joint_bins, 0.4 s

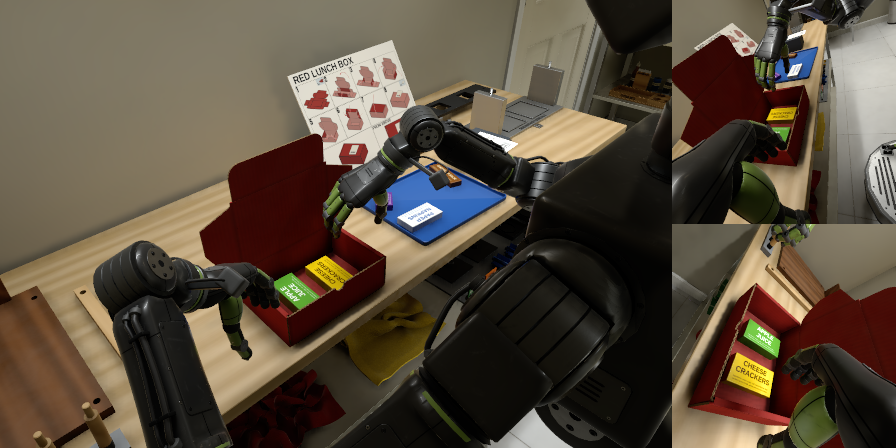R joints 48 20 -44 106 52 -82 -20, 490 -17 925, 24 -6 -97, 30 95 1, 77, tips 15 1 124, 21 93 125, 4 93 125, -12 94 122, -27 95 107. L joints 20 53 4 108 98 -96 -26, 378 291 961, -18 -21 -96, -51 85 -8, 75, tips 15 -1 124, 21 -92 125, 4 -91 125, -12 -92 122, -27 -93 108. Torso joints 402. Base. Camera -67 532 1482, 61 -54 -58, -68 -74 -3

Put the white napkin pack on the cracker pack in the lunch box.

114 150 139 158 101 115 176 207 128 128 128 128 128 128 128 128 128 128 128 128 128 128 128 128 128 128 128 128 128 128 198 128 128 128 128 128 128 128 128 128 128 128 128 128 128 128 128 128 128 128
